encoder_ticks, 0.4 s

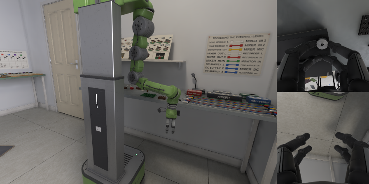R joints 101 -13 -6 103 149 101 35, 36 -434 660, 0 0 -100, 98 22 0, 60, tips 18 -38 147, 18 38 147, -18 38 147, -18 -38 147. L joints 29 11 24 77 112 154 164, 463 425 865, -7 1 -100, -19 -98 0, 21, tips 19 16 145, 18 -20 146, -18 -7 141, -18 7 141. Torso joints 730. Base. Camera -764 -577 1107, 87 42 -24, 44 -90 2
3196,1904,1976,3215,3744,3193,2451,60,18,-38,147,18,38,147,-18,38,147,-18,-38,147,2381,2179,2319,2922,3325,3796,3909,21,19,16,145,18,-20,146,-18,-7,141,-18,7,141,730,0,0,2048

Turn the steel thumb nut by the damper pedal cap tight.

3197,1904,1976,3215,3744,3193,2451,60,18,-39,147,18,38,147,-18,38,147,-18,-38,147,2385,2169,2359,2883,3355,3747,3633,4,18,-5,136,18,16,129,-18,13,131,-18,-13,131,730,0,0,2048
